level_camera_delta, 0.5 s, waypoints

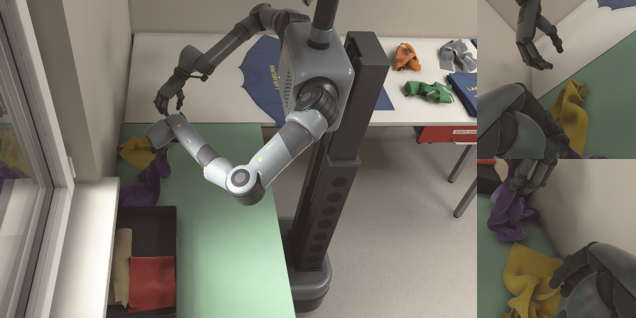R -166 1198 1409, 0 100 -1, -76 -1 -65, 40, tips 17 18 123, 26 75 125, 6 75 125, -15 75 121. L -178 1193 1178, -2 100 6, 20 6 -98, 0, tips 16 -41 123, 24 -49 125, 6 -49 124, -13 -48 121. Base. Camera 2133, 6 72 70, 100 -8 0

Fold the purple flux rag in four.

R500500500500500500499t500499500i500500500m500501500r500500500 L496419482509477504500t505471485i498519491m500508495r500500500 B500500500
